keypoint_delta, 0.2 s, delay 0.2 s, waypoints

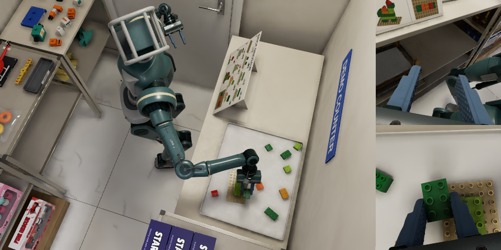R 204 1652 358, -3 82 -57, -100 1 6, 31. L -124 1598 1193, 38 47 -80, -90 0 -43, 46. Base. Camera 1741, -4 92 40, 100 5 0

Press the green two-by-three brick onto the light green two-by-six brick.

R467503507450501502510500504 L500500500 B500500500
